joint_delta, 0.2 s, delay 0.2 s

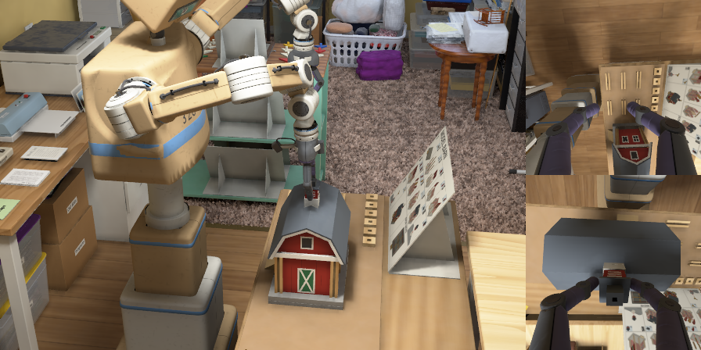R joints 112 8 -113 92 -68 16 83, 422 -111 279, 9 3 -100, 0 100 3, 42, tips 0 -29 145, 0 29 146. L joints 136 43 -126 114 -76 29 -26, 353 325 358, 0 0 -100, 100 -1 0, 40, tips 0 28 146, 0 -28 146. Torso joints 619. Base. Camera 567 -1764 1181, -14 88 -46, 99 15 -1

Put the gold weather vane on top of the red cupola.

R564501514494475565492501t500499500i500500500 L502499500499499502499499t500501500i500500500 T499 B500500500
